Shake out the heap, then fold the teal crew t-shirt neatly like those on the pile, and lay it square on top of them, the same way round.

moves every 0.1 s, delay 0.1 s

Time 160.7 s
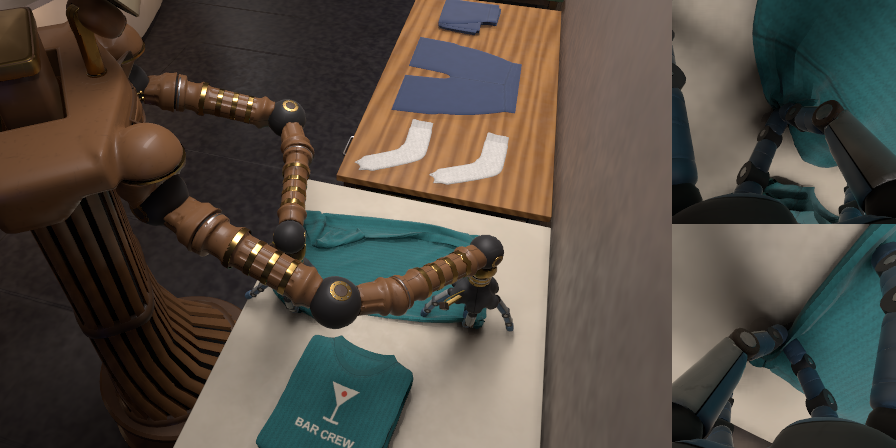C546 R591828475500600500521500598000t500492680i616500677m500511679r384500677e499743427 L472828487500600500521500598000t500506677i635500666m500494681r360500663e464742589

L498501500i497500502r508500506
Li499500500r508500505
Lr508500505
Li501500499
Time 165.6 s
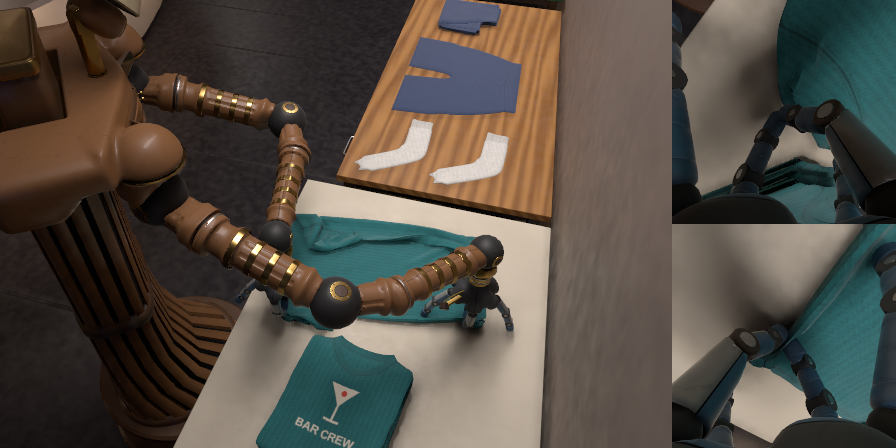C546 R591828475500600500520500598000t500492680i616500677m500511679r384500677e499743427 L465819479500600500522500598000t500506675i628500672m501492679r385500677e465739582

L499486507500502500500t500530504i512500491r475500484
L498486509500502500500t500523502i510500491m500474502r484500488
L498486510t500508500i506500495m500489500
L499487511500501500500e502490509
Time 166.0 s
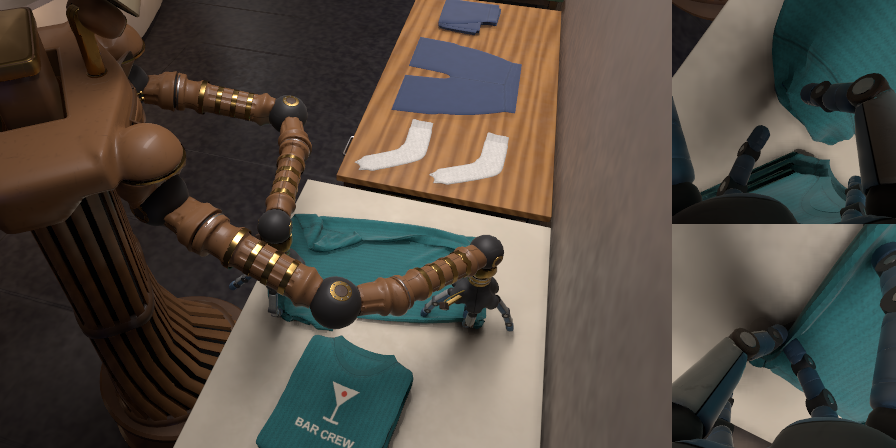C546 R591828475500600500520500598000t500492680i616500677m500511679r384500677e499743427 L464813482500600500524500597060t500540678i642500661m501460679r356500660e465736586

L499489510500502500500t500501500e502490508
L499492508t500499500m500501500e501495506
L499494506e500499504
hold
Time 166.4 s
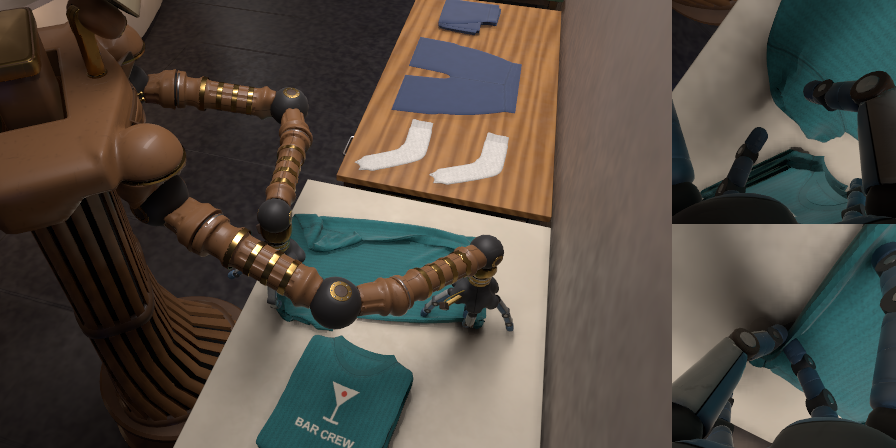C546 R591828475500600500520500598000t500492680i616500677m500511679r384500677e499743427 L465809486500600500526500597063t500541678i646500658m501459679r355500658e466733590

hold
Lt500499501
hold
Lt500499500
hold
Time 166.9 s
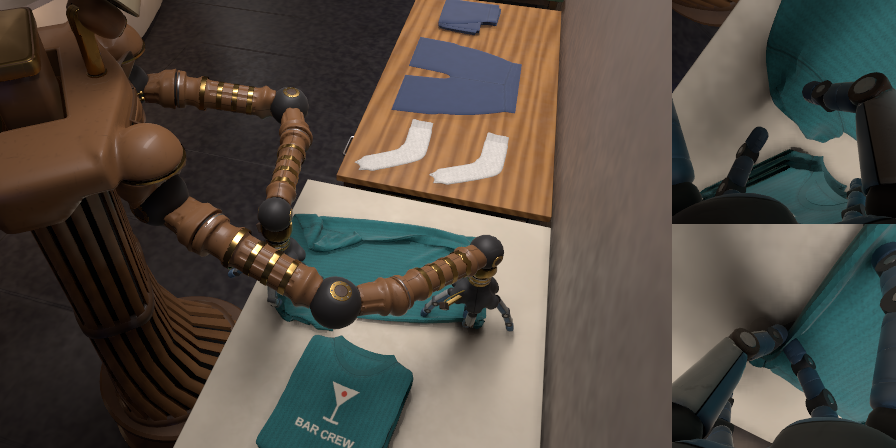C546 R591828475500600500520500598000t500492680i616500677m500511679r384500677e499743427 L465809486500600500525500597061t500540679i646500658m501459679r355500658e466733590

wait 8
L500502499t500498500m499503500
L501505498500501500500t500495500m499506500
L502508496
L504511495500501500500t500499500m500502499
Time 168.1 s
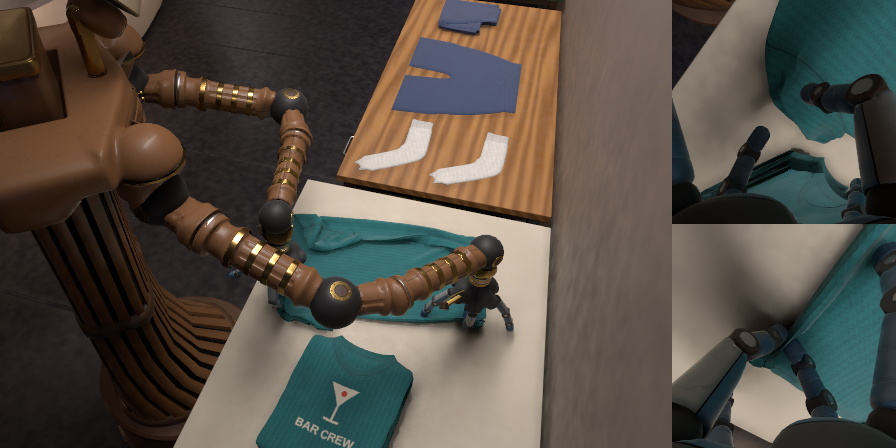C546 R591828475500600500520500598000t500492680i616500677m500511679r384500677e499743427 L465810485500600500526500596054t500537679i646500658m500463679r355500658e466733590

L505513495t500495498i499500501m500508497r502500502
L504515495500501499500t500499500i500500499m500502500r499500500
L503516496500502499500t500496499i499500500m500506499r501500501
L502516496t500494497i496500503m500509496r505500505
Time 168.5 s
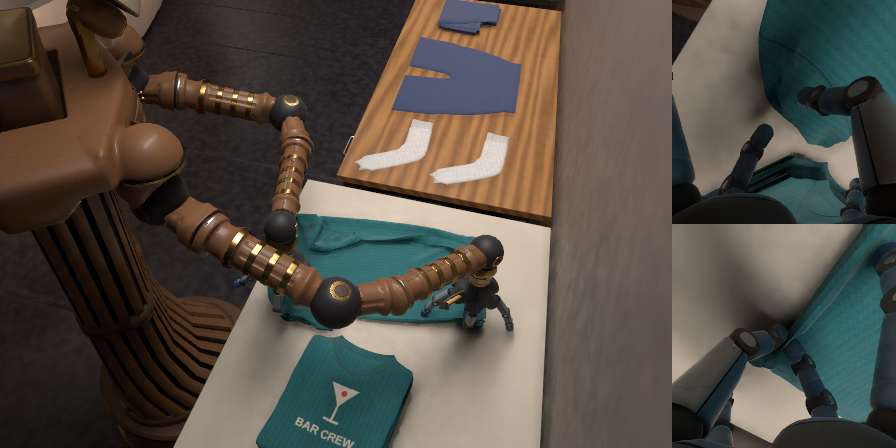C546 R591828475500600500520500598000t500492680i616500677m500511679r384500677e499743427 L468817483500600500528500596046t500533678i644500659m500468678r354500658e465737587

L502516498t500501501i505500496m500498501r500500499
L501516499i505500496r497500497e498507498
L501515499i505500496e498507498
L500514500i505500496e498507498
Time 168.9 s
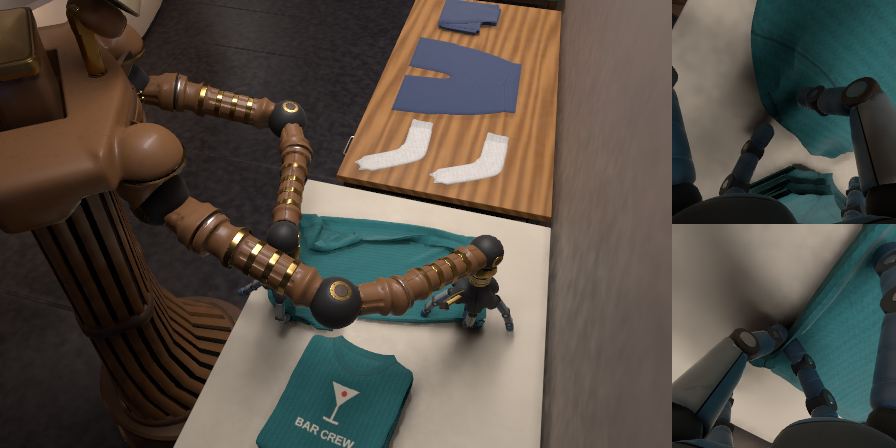C546 R591828475500600500520500598000t500492680i616500677m500511679r384500677e499743427 L469824482500600500529500596046t500533679i643500661m500468678r355500659e465740585

L499511500i503500497e499504499
L499506500e499504499
L499502500
Li503500497
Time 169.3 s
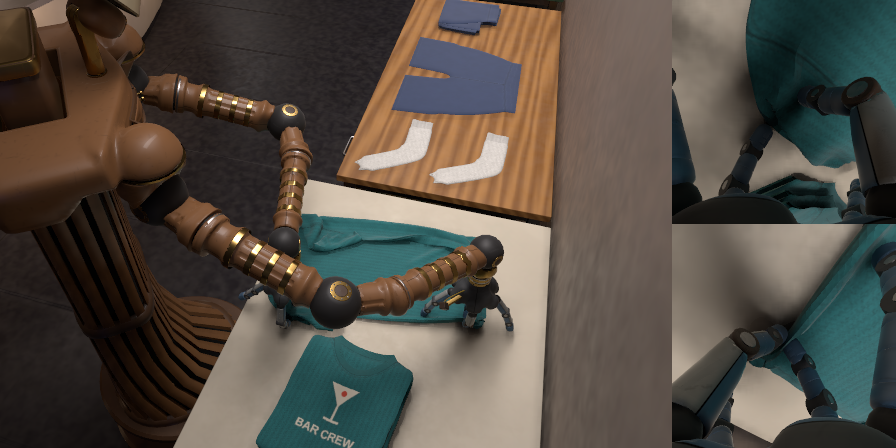C546 R591828475500600500520500598000t500492680i616500677m500511679r384500677e499743427 L469829482500600500529500596048t500534679i643500660m500466679r354500657e464742584

Li504500496
hold
Lt500497500i503500497m500503500
Lt500495500m500505500
Lm500505500
Lt500496500m500506500
Lt500496501m500506500
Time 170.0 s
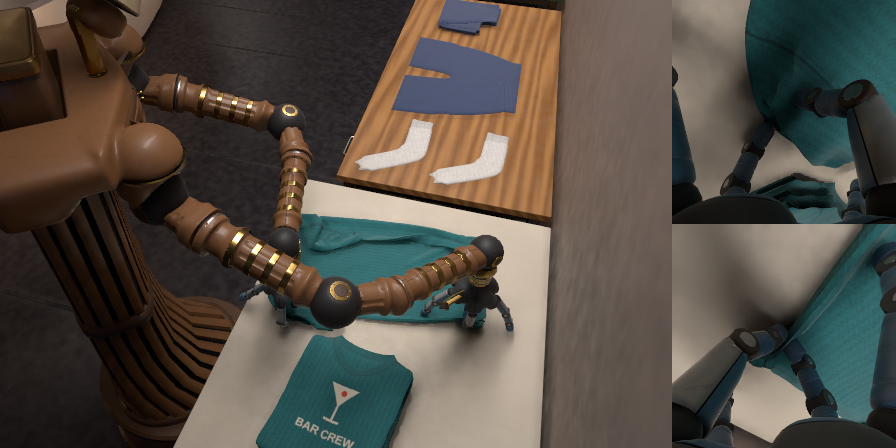C546 R591828475500600500520500598000t500492680i616500677m500511679r384500677e499743427 L469829482500600501529499596040t500529679i643500661m500470679r354500657e464742584

Lt500496501m500506500
Lt500496500m500506499
Lt500495500m500506500
Lt500494500m500506500
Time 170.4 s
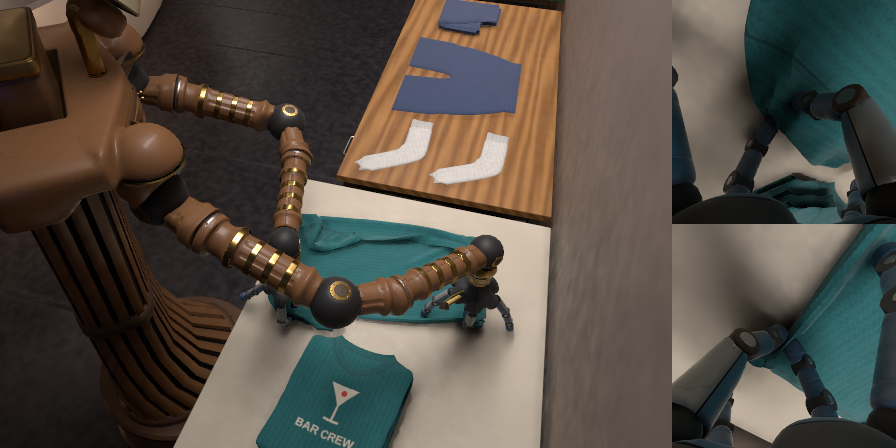C546 R591828475500600500520500598000t500492680i616500677m500511679r384500677e499743427 L469829482500600501529499596029t500524679i642500661m500476679r354500657e464742584

Lm500505500
Lt500495500m500506499
Lt500495500m500506500
Lt500495500m500506500
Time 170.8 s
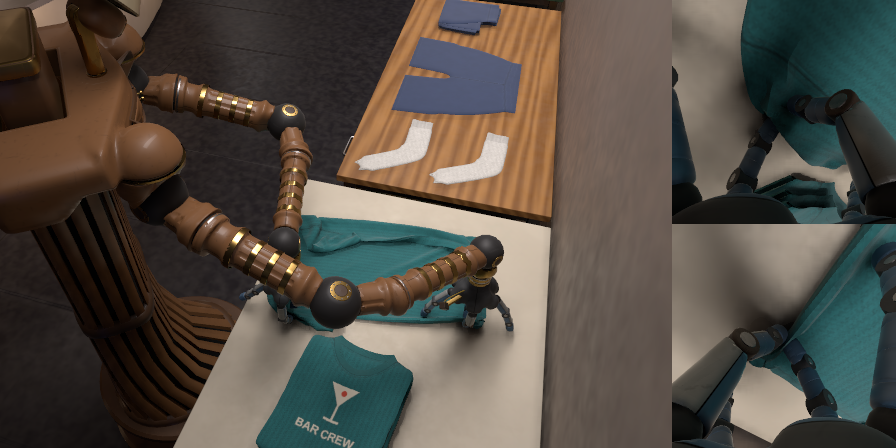C546 R591828475500600500520500598000t500492680i616500677m500511679r384500677e499743427 L469829482500600501529499596016t500518679i642500661m500482679r354500657e464742584

Lt500495500m500505500
Lt500495500m500506499
Lt500495500m500506499
Lt500495500m500507500
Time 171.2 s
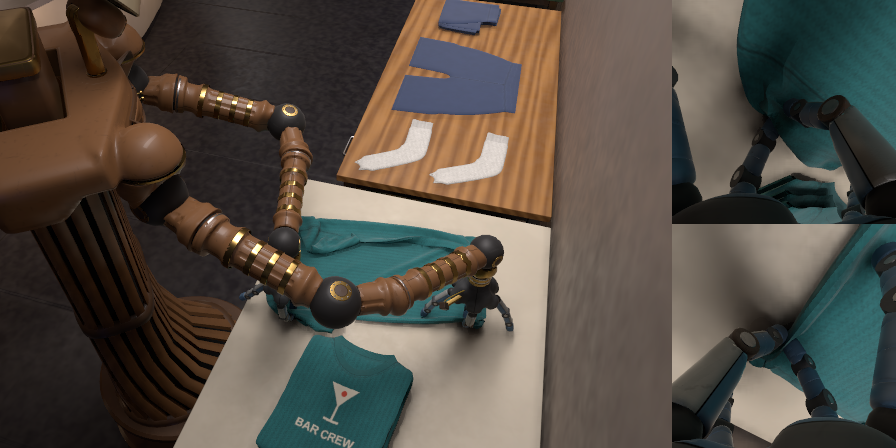C546 R591828475500600500520500598000t500492680i616500677m500511679r384500677e499743427 L469829482500600500529499596005t500512679i642500661m500488680r354500657e464742584

Lt500500499m500508501
Lt500500499m500508500
Lt500487493i502500498m500517489r503500503
Lt500476486i498500501m500529476r507500506
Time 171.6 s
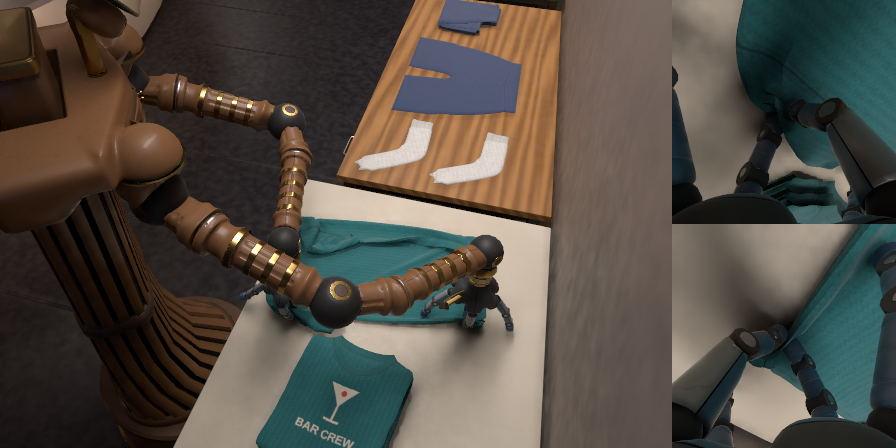C546 R591828475500600500521500598000t500492680i616500677m500511679r384500677e499743427 L469828481500600500529500596001t500513680i642500661m500493682r354500657e464742584

Lt500468479i495500504m500538465
Lt500471480i493500505m500540466r508500506
Lt500473481i495500504r508500506
Li496500502r508500506
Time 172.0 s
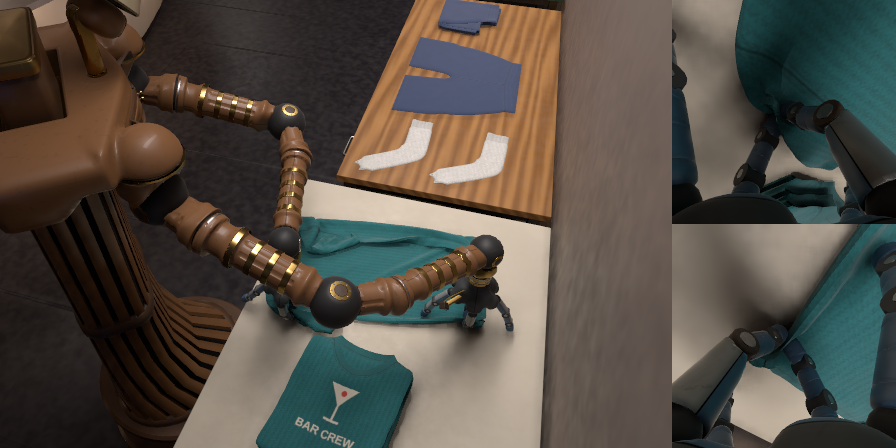C546 R591828475500600500521500598000t500492680i616500677m500511679r384500677e499743427 L469828482500600500529500596000t500509679i634500667m500490681r361500663e464742584

Li499500501r508500505
Lr508500505
Li496500503r508500505
Li498500501r508500505
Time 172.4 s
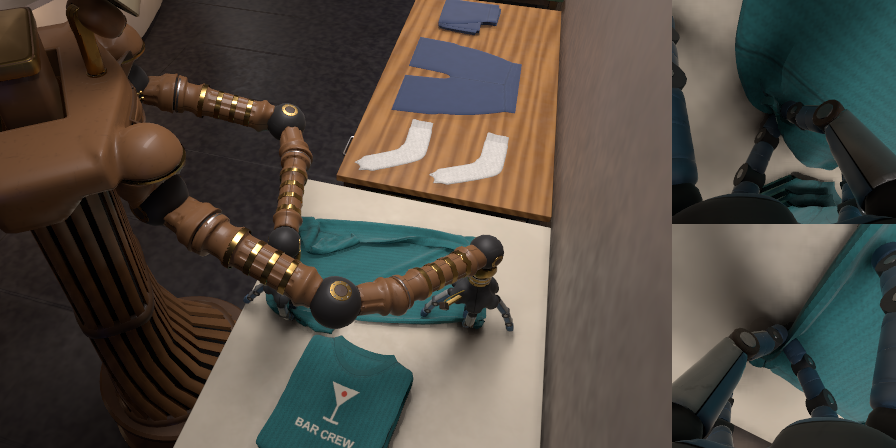C546 R591828475500600500520500598000t500492680i616500677m500511679r384500677e499743427 L469828482500600500529500596000t500509679i631500670m500490681r371500670e464742584

Lr509500505
Lr506500503
Lr504500502
Lr503500501
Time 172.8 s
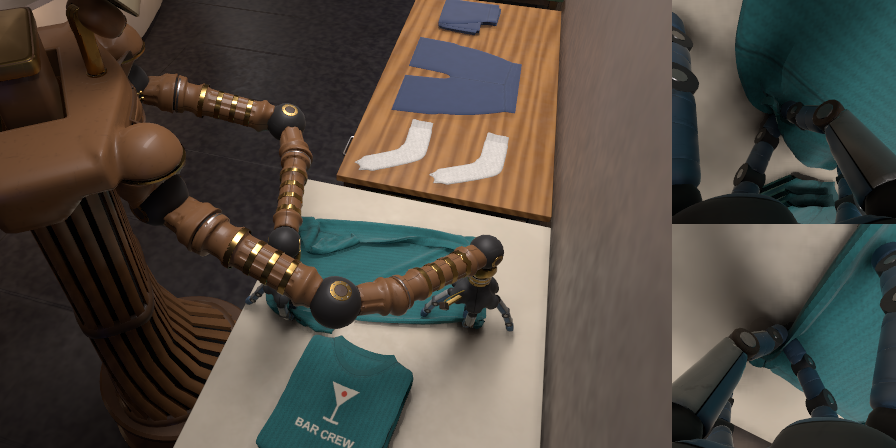C546 R591828475500600500520500598000t500492680i616500677m500511679r384500677e499743427 L469828482500600500529500596000t500509679i624500674m500490681r380500675e464742584

Lr503500501
Lr503500501
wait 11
R499499501 L499499501500501500500
R499498501 L499496502
R499495502 L499492504
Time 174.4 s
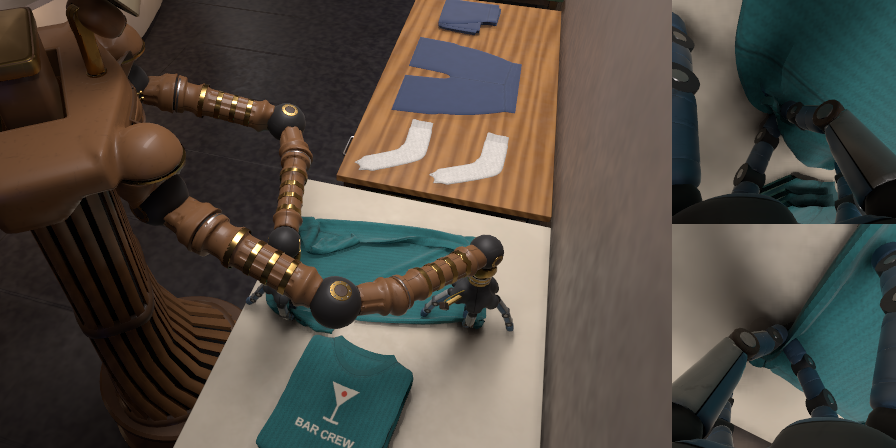C546 R591828475500600500520500598000t500492680i616500677m500511679r384500677e499743427 L469828482500600500529500596000t500509679i624500674m500490681r384500677e464742584

R499492502 L499489506500501500500
R499491503 L499486507
R499490503 L499484508500501500500
R499490503 L499484508500502500500
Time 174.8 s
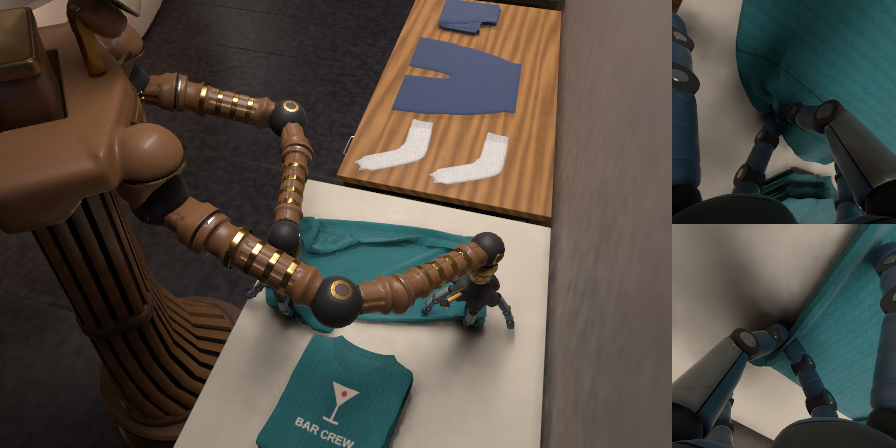C546 R591826475500600500520500598000t500492680i616500677m500511679r384500677e499742427 L469824484500600500530500595000t500509679i624500674m500490681r384500677e465740587

R500490503 L500484508500502500500e502490508
R500490504 L501484510500501500500e502489509
R500490505 L500483511500501500500
R499491506 L500484512500502500500
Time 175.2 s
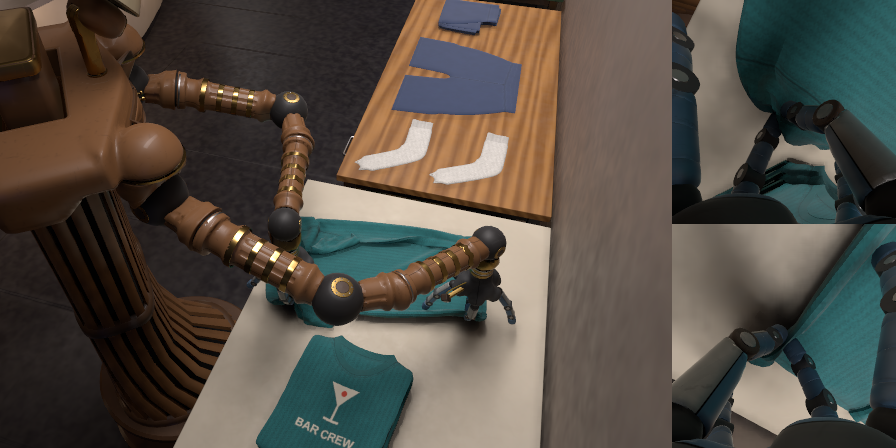C546 R591822477500600500520500598000t500492680i616500677m500511679r384500677e500740427 L470817488500600500533500595000t500509679i624500674m500490681r384500677e465736591

R499491506 L501485513499502501500
R500492507 L501485514
R500493508 L502485515499501501500
R500493508 L502486516498502501500
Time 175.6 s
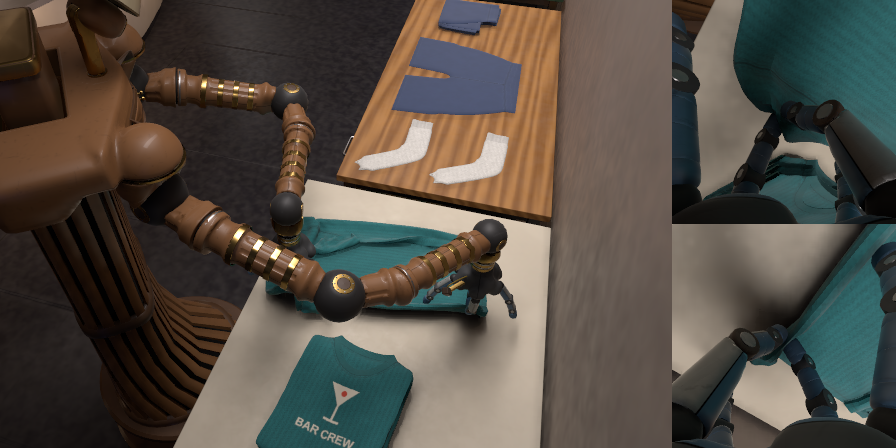C546 R592819479500600500521500598000t500492680i616500677m500511679r384500677e501738429 L471810493500600499535502594000t500509679i624500674m500490681r384500677e466733598

R500493508 L502487517498502501500
R500494509 L502489518e498494519
R500495509 L502490518499501501500e498493519
R501496509e505496510 L502492518498502501500
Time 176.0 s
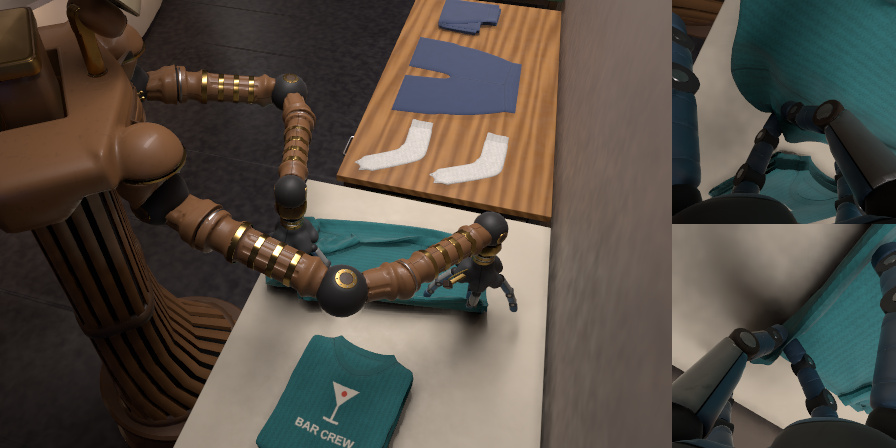C546 R592817483500600500520500598000t500492680i616500677m500511679r384500677e502737431 L472804500499600496537504593000t500509679i624500674m499490681r384500677e465731607

R501496509 L503494518498502501500
R501496509 L502497518498501501500
R500499508 L502500518
R500500508 L502502518499500501500
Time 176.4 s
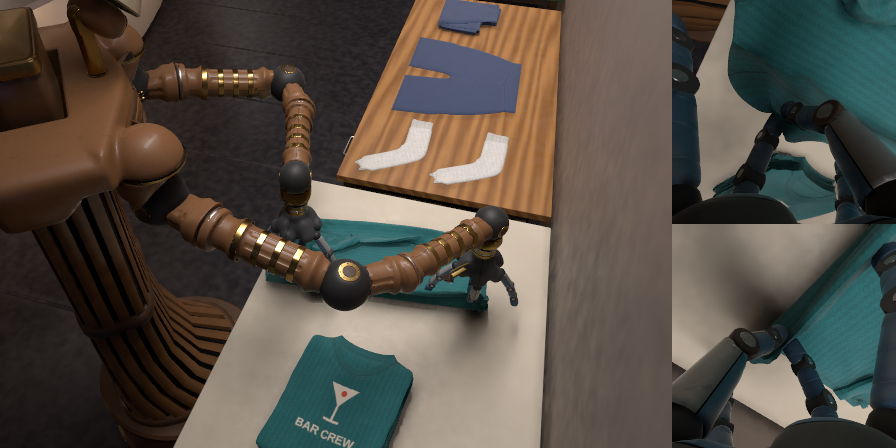C546 R593815487500600500521500598000t500492680i616500677m500511679r384500677e504736434 L474802508497600493539508592000t500509679i624500674m499490681r384500677e463730617

R500500509 L502504517498501501500
R500501509 L502507517
R500501508 L502508516498500501500
R500502507 L502509515498500501500
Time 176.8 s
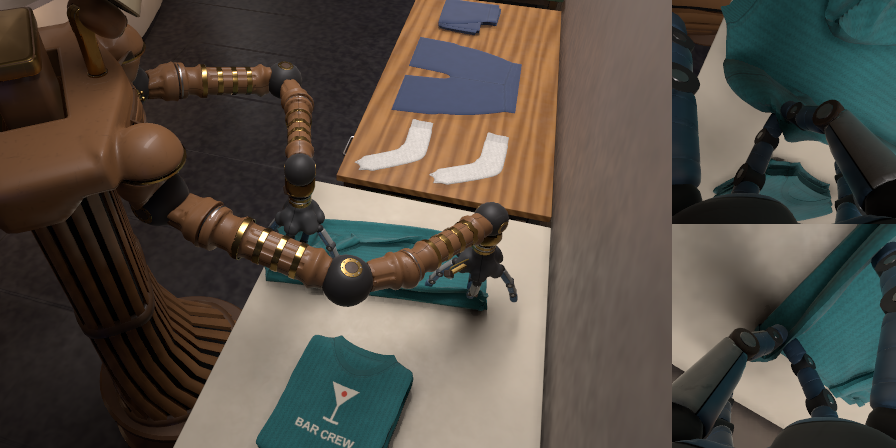C546 R594816491500600500520500598000t500492680i616500677m500511679r384500677e505736437 L475804516496599490540510591000t500509679i624500674m499490681r384500677e460733625

R501503507 L502510515
R501503507 L501510514499501500500
R500503506 L501511513498501500500e492506515
R499503505 L501511512
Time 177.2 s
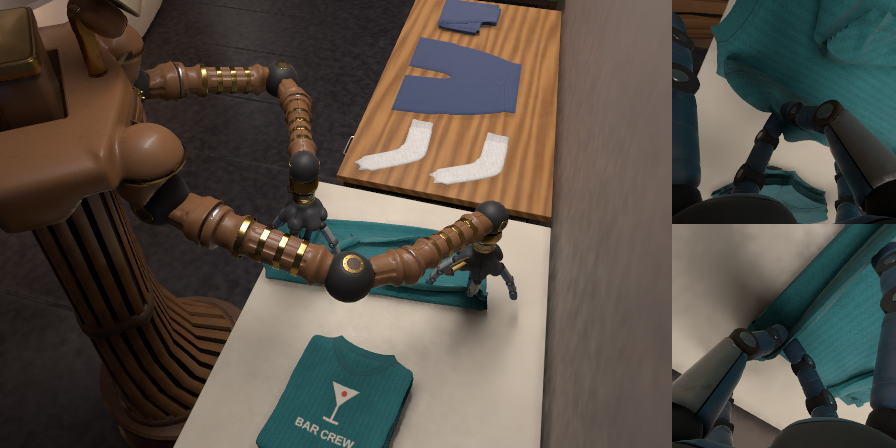C546 R595818494500600500520500598000t500492680i616500677m500511679r384500677e506737440 L477809522495599488540513591000t500509679i624500674m499490681r384500677e456737632

R499503505 L501511511499500501500
R500504505 L501511510
R500505505 L501512510499500500500
R499504505 L500512510
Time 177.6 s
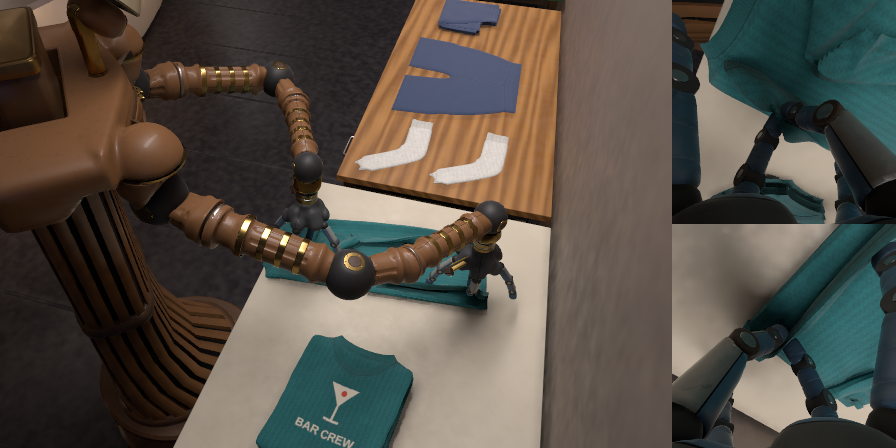C546 R596820496500600500520500598000t500492680i616500677m500511679r384500677e506738442 L478814527493599486540515590000t500509679i624500674m499490681r384500677e453739637

R499504505 L500511509499499500500
R499503504 L500510508
R499502503 L500509506499500500500
R500501502 L500506504
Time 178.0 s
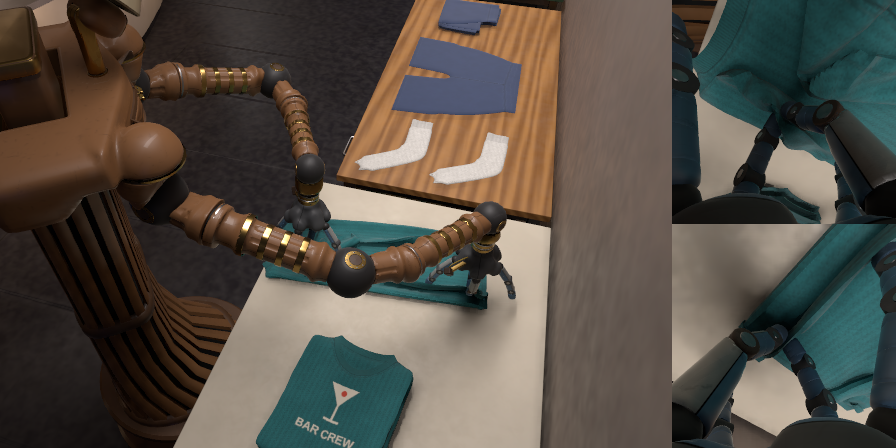C546 R596823498500600500521500598000t500492680i616500677m500511679r384500677e506739444 L478820531493599485540517590000t500509679i624500674m499490681r384500677e450743640

R499501502 L499503503
L499501502
hold
hold
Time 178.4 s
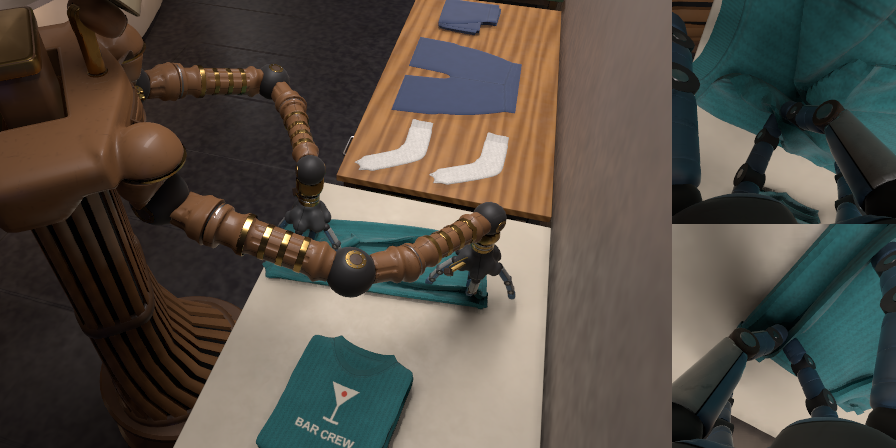C546 R596824498500600500520500598000t500492680i616500677m500511679r384500677e507740445 L479822532493598484540517590000t500508679i624500674m499490681r384500677e449744641

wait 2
R499500501 L499501501
R499501501 L499502501
R499502501 L499503500
R498502500 L499504500
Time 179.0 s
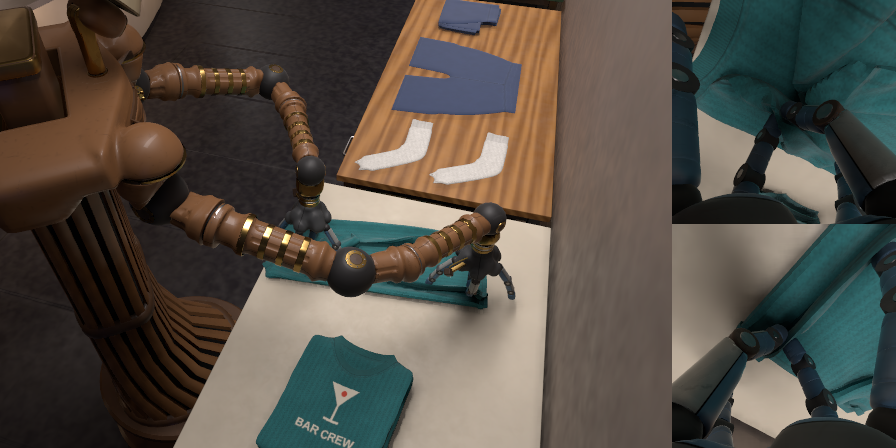C546 R596824498500600500520500598000t500492680i616500677m500511679r384500677e507740445 L479823532493599484540517590000t500508679i624500674m499490681r384500677e449745641

R498502500 L498504500
R499502501 L498503500
hold
hold
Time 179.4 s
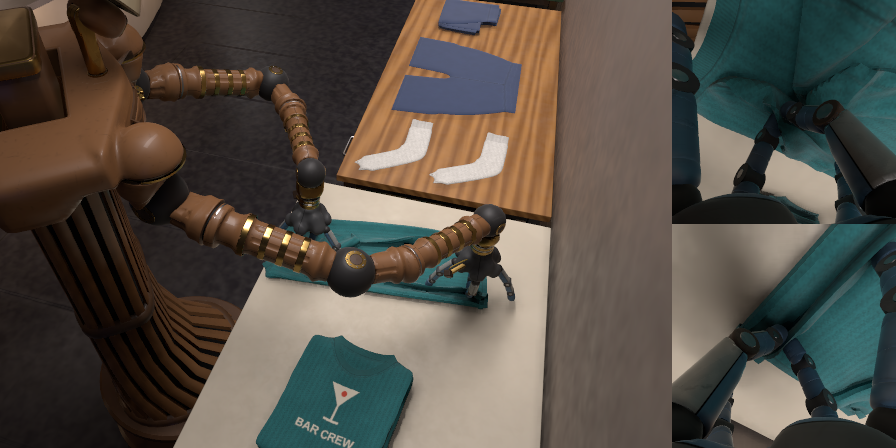C546 R596826499500600500520500598000t500492680i616500677m500511679r384500677e507741446 L479824532493599484540517590000t500508679i624500674m499490681r384500677e449746641

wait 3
R498499499
L498499500
hold
hold
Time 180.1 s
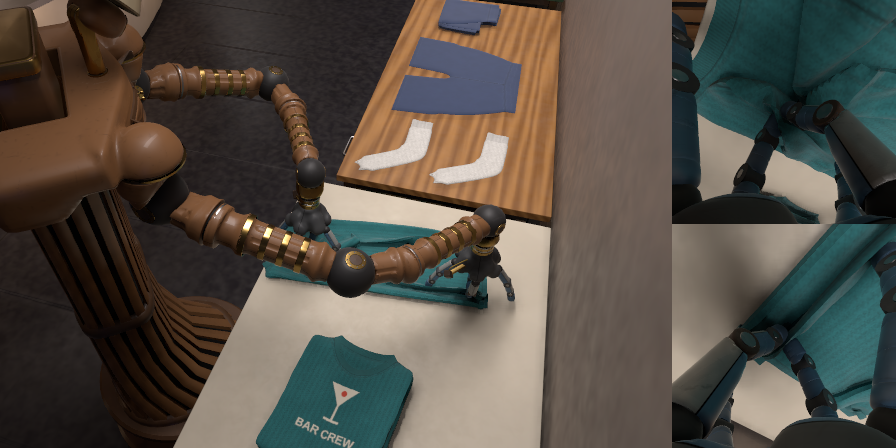C546 R596826498500600500521500598000t500492680i616500677m500511679r384500677e506741445 L478824532493599484540517590000t500508679i624500674m499490681r384500677e449746641

hold
Rm500462471 Lt500474482m501540467
Rt500516487i508500496m500475481r492500496 Lt500486489i510500494m501527479r492500496
Rt500491497i517500491m500502494r483500491 Lt500508497i517500488m501498493r483500491
Rt500477499i522500487m500522500r473500482 Lt500522500i515500489m501478497r477500487
Rt500477500i519500488m500526501r478500485 Lt500528503i516500487m500474499r480500487
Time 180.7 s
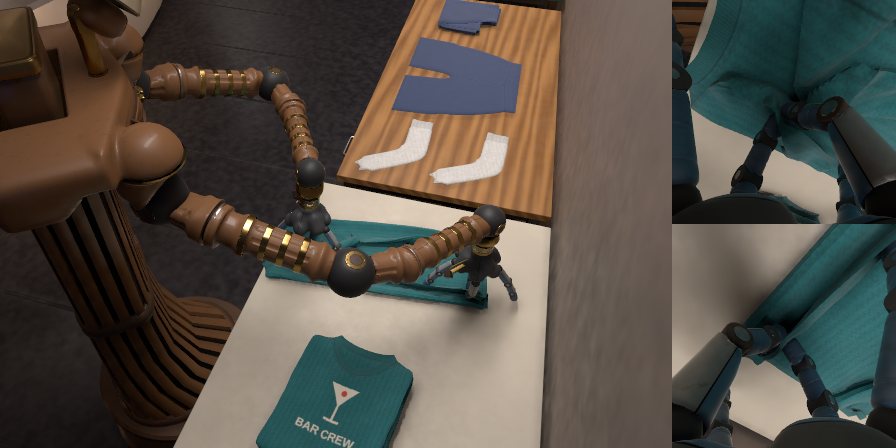C546 R596826498500600500520500598002t500489678i627500672m500511676r373500672e506741445 L478824532493599484540517590002t500511676i634500668m500490677r373500672e449746641

Rt500478501i513500490m500525504 Lt500522503m500474503r486500489
Rt500491500i509500492m500511502r493500494 Lt500509501m500488502r491500493
Rt500497500i505500496m500503501 Lt500501500m500497501
Rm500499500 Lr496500496
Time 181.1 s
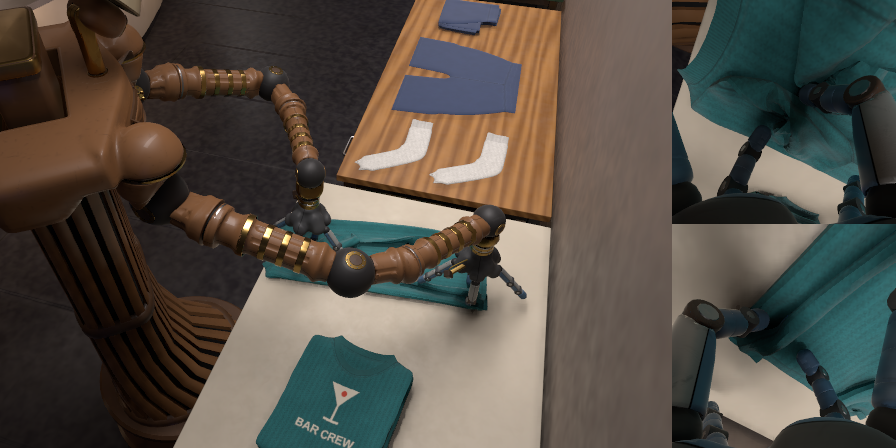C546 R596826498500600500520500598052t500464679i641500662m500536679r355500659e506741445 L478824532493598484540517590052t500536679i645500658m500464679r357500660e449746641

Ri505500496 Lr498500498
hold
hold
Ri501500499
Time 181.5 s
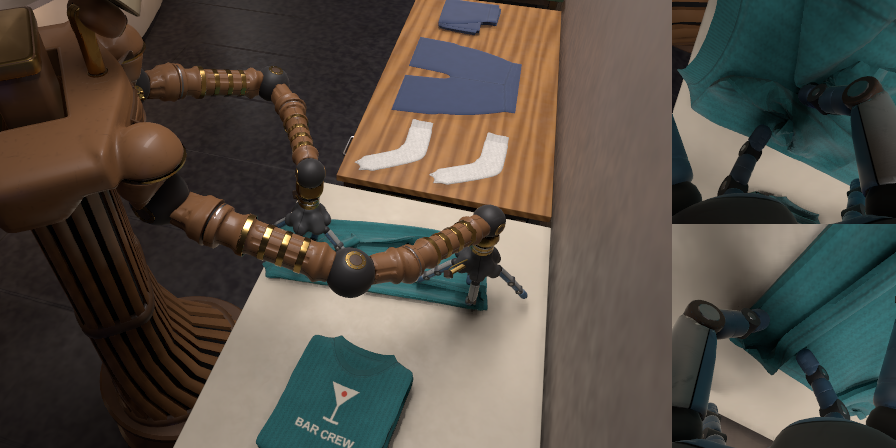C546 R596826498500600500520500598051t500465679i645500659m500535679r354500657e506741445 L478824532493598484540517590051t500535679i646500658m500465679r354500657e449746641

hold
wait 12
R499495501t500494500m500506500 L499494501t500506500m500495500e502495499
R499490502t500490500m500510500 L499488502t500511500m500489500e502491501
R499485503 L500480504t500516500m500484500
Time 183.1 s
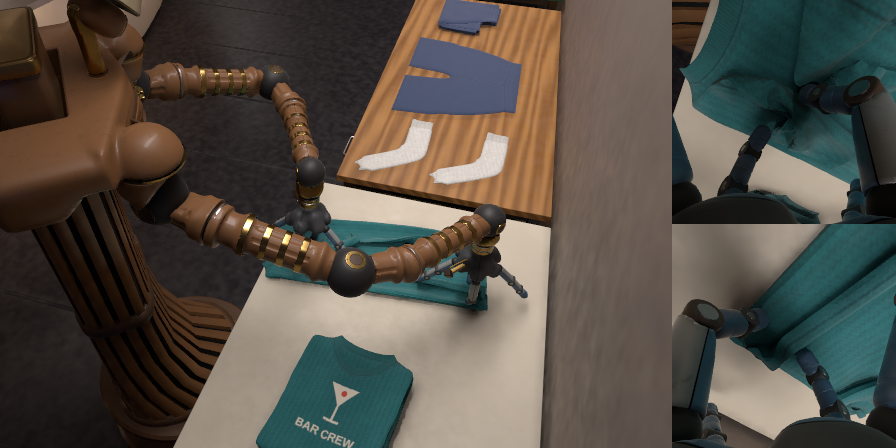C546 R596825498500600500520500598055t500462679i644500659m500537679r354500657e507741445 L478823532493599484540517590055t500538679i646500658m500463679r354500657e449745641

R499481503 L501475506t500515500m500484500
R499478502e503490503 L501472508501500500500
R498478501e503489502 L501473510502499500500
R496480500e503489501 L502473512502498499500
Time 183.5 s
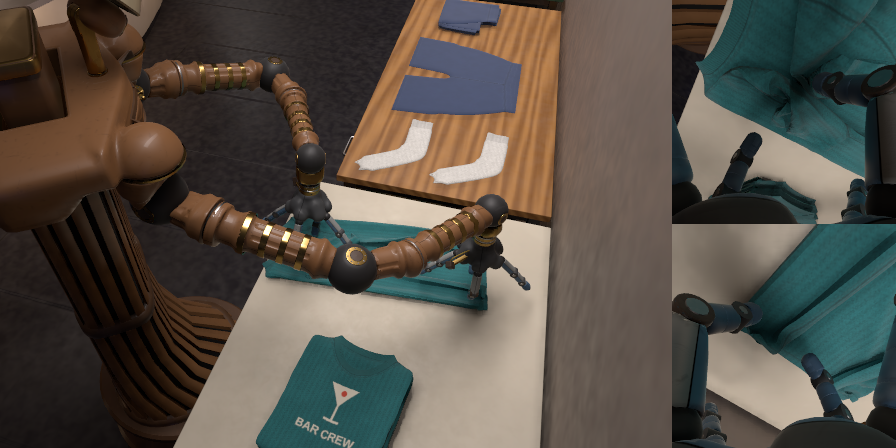C546 R596817499500600500521500598070t500455679i644500659m500545679r354500657e507737445 L479812535494599485540516590089t500554679i646500658m500446679r354500657e449739643

R495480500 L502474514503498499500
R493481499 L502474516503498499500
R491481497 L502476519503498499500e498481508
R488481496 L502476522503498499500e496479511
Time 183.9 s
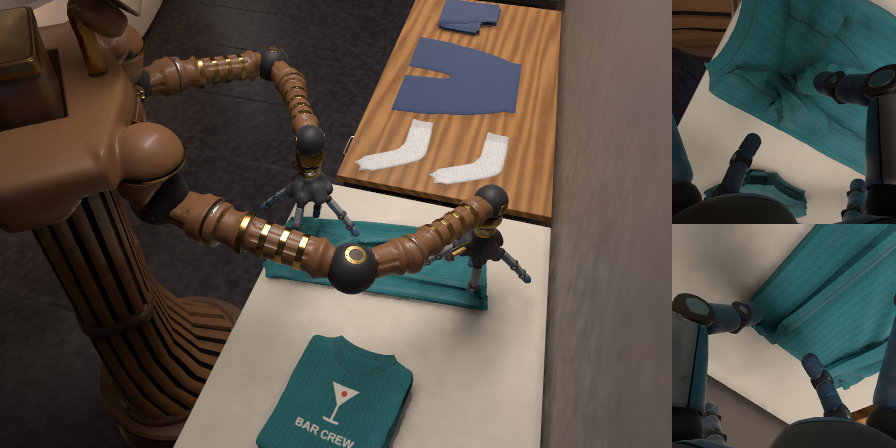C546 R594809499500600500520500598070t500455679i644500659m500545679r354500657e507733441 L481800542496599489537512592090t500555679i646500658m500445679r354500657e449732647

R486482496 L502477524504498499500
R484483494 L502479525503497500500
R482484493 L503479527503497500500
R480485492 L504481531504498499500
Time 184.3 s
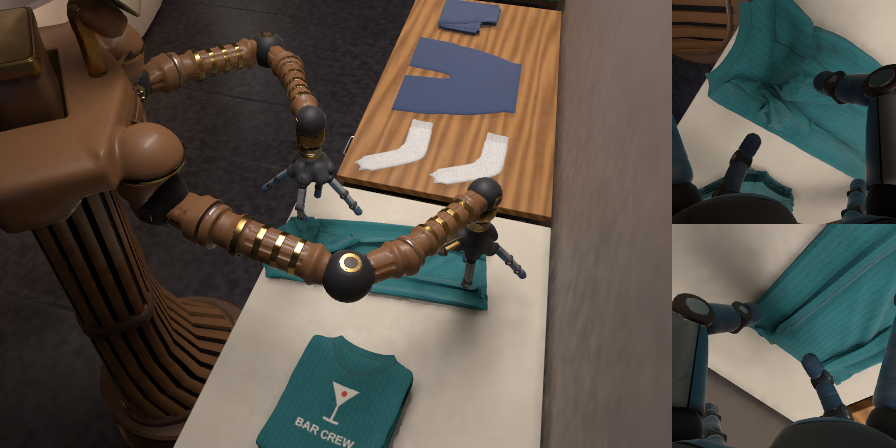C546 R588801496501600500521500598070t500455679i644500659m500545679r354500657e505730434 L482791553498600493533507594090t500555679i646500658m500445679r354500657e446723653

R478485491 L504482532504498499500
R478486491e493496484 L503484531503498499500e486486515
R480488491e493494485 L503487530503498499500e486487514
R484491492 L502491524e490491512
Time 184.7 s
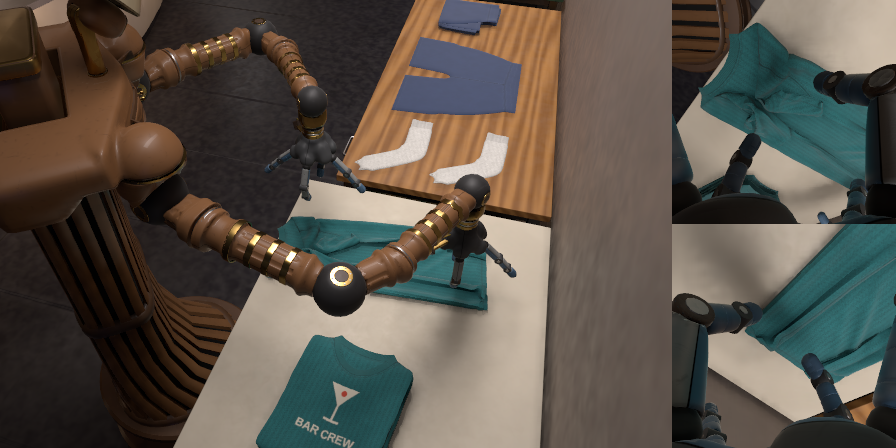C546 R579795492501600500521500598070t500455679i644500659m500545679r354500657e500728424 L485783567500600498530502595090t500555679i646500658m500445679r354500657e440717661

R488495495 L501495516e493495507
R494497498 L500497508501500500500e498499502
L499499503
hold
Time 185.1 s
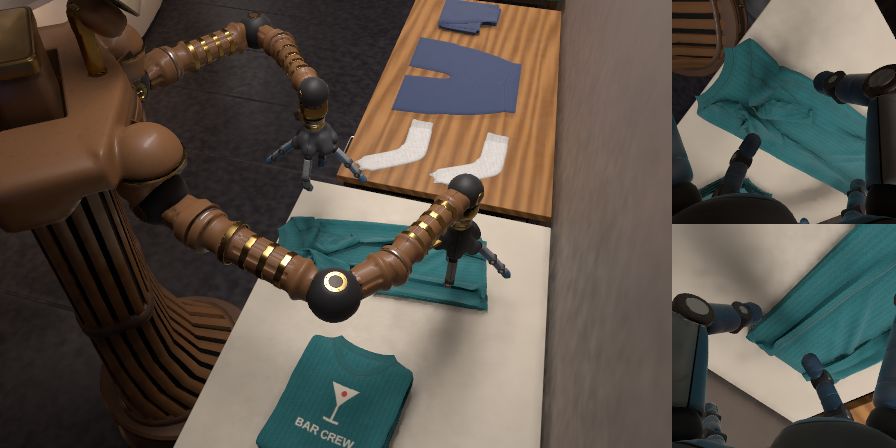C546 R576794490500600500520500598070t500455679i644500659m500545679r354500657e498727419 L485781573500600499530501596090t500555679i646500658m500445679r354500657e437714665

R498499501
hold
R499499501 B500500499
R499499502 L498499501500499499500 B500501498
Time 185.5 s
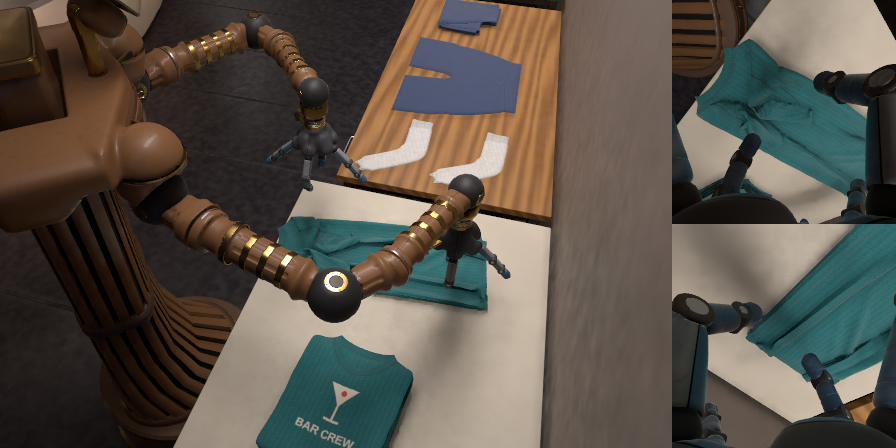C546 R575794490500600500520500598070t500455679i644500659m500545679r354500657e498727420 L486781573500600500530500596090t500555679i646500658m500445679r354500657e437714665

R500499503 B501502497
R500498505500499500500 L497499501500499500500 B502503495
R500498506 L496499502 B502504494
R500499507500498499500 L496500502500498500500 B502505493
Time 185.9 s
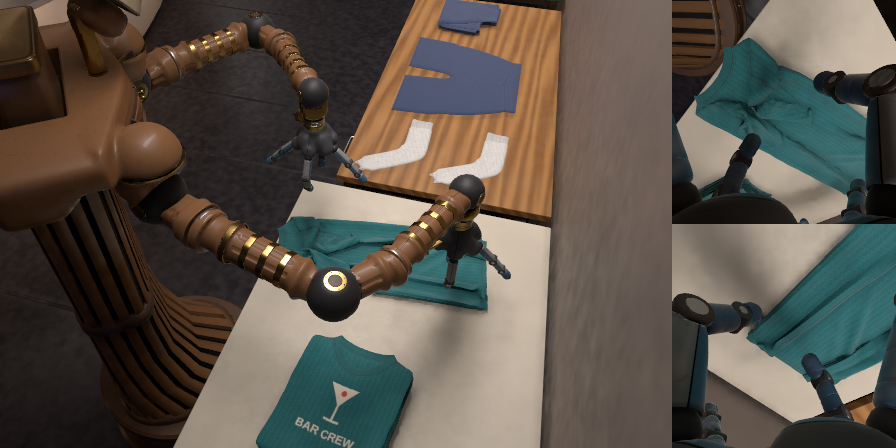C546 R576794490500600500521500598070t500455679i644500659m500545679r354500657e498727420 L486781572500600500529500596090t500555679i646500658m500445679r354500657e438714665

R500499508500498499500 L496499502 B502506491
R501498508500498500500 L495499502500498500500 B503507490
R501498509500498500500 L495499502500497500500 B503507489
R502499510500498500500 L495500503 B503507488
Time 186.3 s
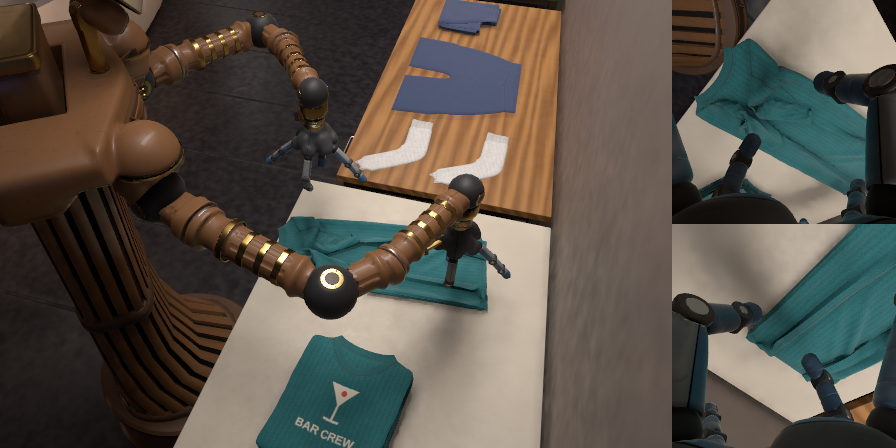C546 R576793490500600500521500598070t500455679i644500659m500545679r354500657e496727422 L486781573500600500529500596090t500555679i646500658m500445679r354500657e441714667

R502500511500497500500 L494500502500498500500 B504508486
R502499512500497500500 L493499502500497500500 B504510485
R502498513500497499500 L493499503500497500500 B504510484
R501498515500497499500 L493499504500496500500 B505510484
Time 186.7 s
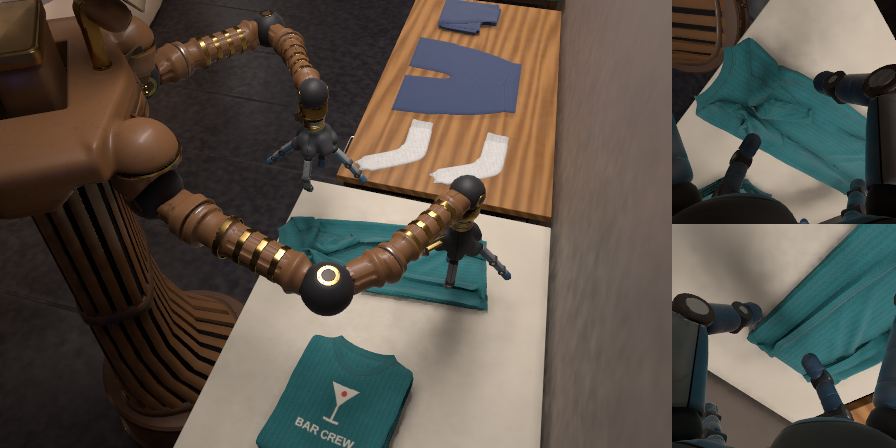C546 R576794490500600500521500598070t500455679i644500659m500545679r354500657e494727424 L486781572500600500529500596090t500555679i646500658m500445679r354500657e446714669

R502499514500496500500 L493499503500496500500 B505511483
R504500514500496500500 L493500503500497500500 B505512481
R503499516500496499500 L492500504500497500500 B505513480
R503498516500496499500e510495515 L492499504500496500500 B506513480
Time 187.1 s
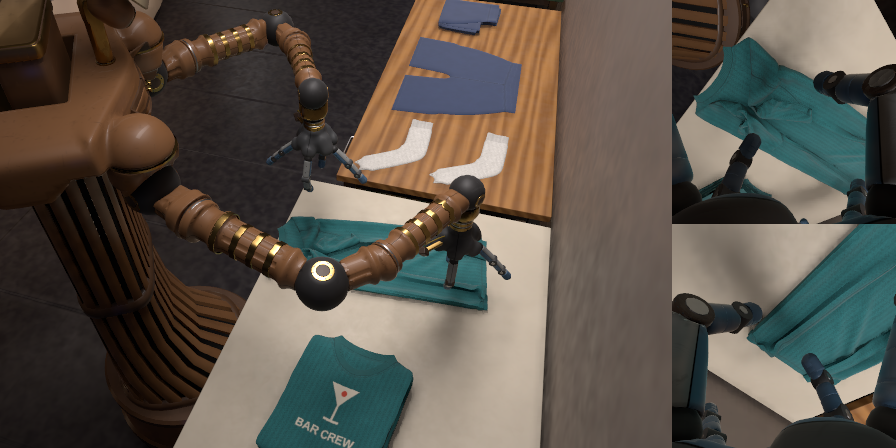C546 R576794489500600500521500598070t500455679i644500659m500545679r354500657e492727427 L486781572500600500529500596090t500555679i646500658m500445679r354500657e453714671

R503498518500496500500e510497517 L491499504500496500500 B506513480
R503498518500496500500e510499517 L492499504500496500500 B506514479
R503499518500496500500 L492500504500495500500 B506514478
R503498518500496499500 L491499504500495500500 B507514477
